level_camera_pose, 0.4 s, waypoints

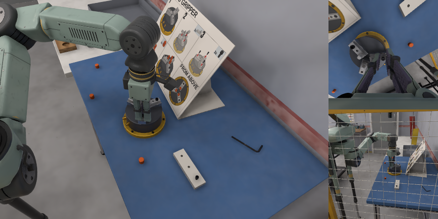R -41 499 422, 0 100 0, -16 0 -99, 15. Camera 601, 3 75 66, 100 -4 0
R490625356500600500484500401015

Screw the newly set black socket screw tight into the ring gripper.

R490625356500600500512500401015
